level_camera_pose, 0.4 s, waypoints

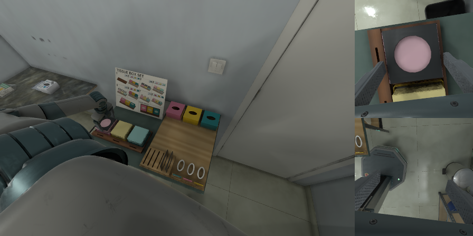R 436 287 12, 0 100 0, 86 0 -52, 128. L -483 767 517, -24 97 9, 34 0 94, 113. Base. Camera 838, 0 81 59, 100 0 0
R609572253500600500586500448128 L379692379476597509534500594113 B500500500

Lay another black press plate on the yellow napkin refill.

L380689379478597508534500594112
